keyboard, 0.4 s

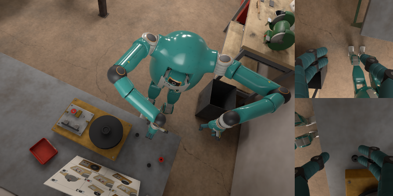R 167 988 253, 0 100 1, -40 1 -92, 55, tips 0 -37 145, 12 35 147, -12 35 147. L 488 888 237, -1 100 -1, -97 0 25, 62, tips 0 40 146, 12 -39 146, -12 -39 147. Base. Camera 1103, 13 89 43, 99 -14 0

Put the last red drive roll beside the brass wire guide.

R> d1 f49
